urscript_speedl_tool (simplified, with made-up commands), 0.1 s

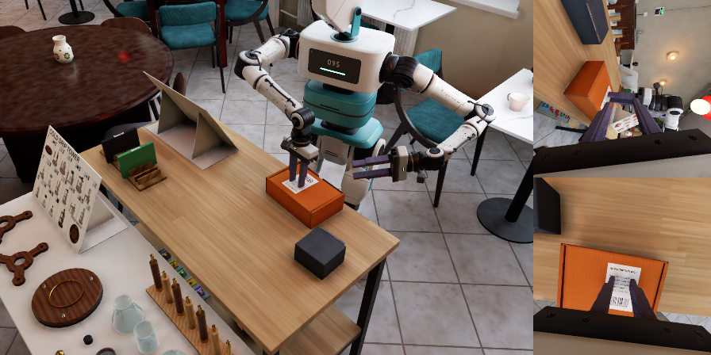R 114 1052 1237, -3 100 -3, -65 0 76, 34. L 308 965 1192, -98 20 1, -20 -97 -17, 50. Base. Camera 1943, 0 64 77, 100 -1 0

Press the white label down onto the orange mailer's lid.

right: speedl(in_tool([0.002, 0.006, -0.051, 0.00, 0.00, 0.00]), a=5)
right: rq_move(187)
left: speedl(in_tool([0.000, 0.000, 0.000, 0.00, 0.00, 0.00]), a=5)
left: rq_move(155)
set_base([0.000, 0.000, 0.00])
